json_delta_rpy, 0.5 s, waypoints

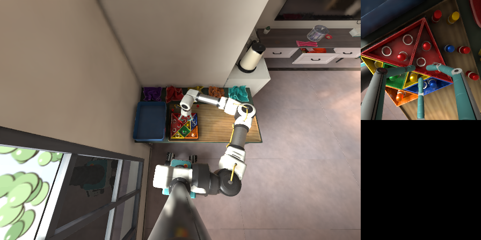R 483 5 814, -1 0 -100, 64 -77 0, 34, tips 0 -24 199, 20 12 199, -20 12 199. Base. Camera 77 1 1830, 36 4 -93, 11 -99 0

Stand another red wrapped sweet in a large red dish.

{"arm": {"position": {"x": 138.5, "y": -0.6, "z": -15.3}, "rotation": {"roll": 0.1, "pitch": -0.4, "yaw": 0.0}, "thumb": {"thumb_x": 0.0, "thumb_y": -0.1, "thumb_z": 0.0}, "index": {"index_x": 0.1, "index_y": 0.0, "index_z": -0.1}, "middle": {"middle_x": -0.1, "middle_y": 0.0, "middle_z": -0.1}}, "base": {"forward": 0.1, "left": -0.2, "turn_left": 0.0}}
